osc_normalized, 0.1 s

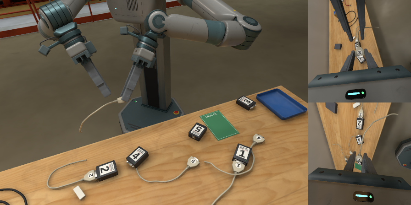R 677 245 259, 8 49 -87, -67 -62 -41, 30. L 646 294 230, 63 -21 -75, -68 -61 -41, 38. Camera 1059 636 645, -66 -37 -65, -43 90 -7

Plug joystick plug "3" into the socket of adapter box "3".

[0.004, 0.024, -0.043, 0.000, 0.000, 0.000, 0.53, 0.000, 0.000, 0.000, 0.000, 0.000, 0.000, 0.56]
